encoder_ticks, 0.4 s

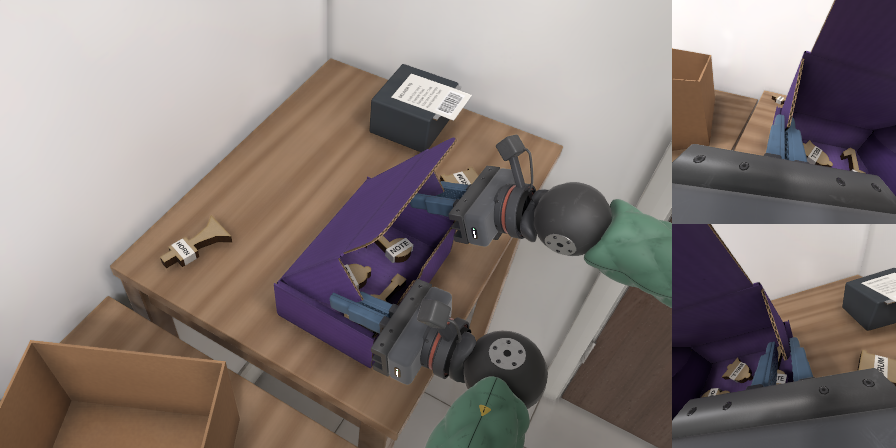R joints -16 26 -8 117 13 -27 11, 640 -280 105, 90 23 -36, 24 -97 -3, 18. L joints 13 13 -69 102 -66 -87 86, 585 -80 102, 95 28 -12, 28 -96 1, 2. Torso joints 900. Base. Camera 264 225 764, 48 -44 -76, -66 -75 1
1863,2340,1952,3383,2196,1742,2173,18,2192,2196,1263,3207,1294,1064,3030,2,900,0,0,2048

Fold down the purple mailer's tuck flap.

1800,2487,2004,3497,2426,1606,2288,18,2193,2196,1263,3205,1295,1065,3032,0,900,0,0,2048
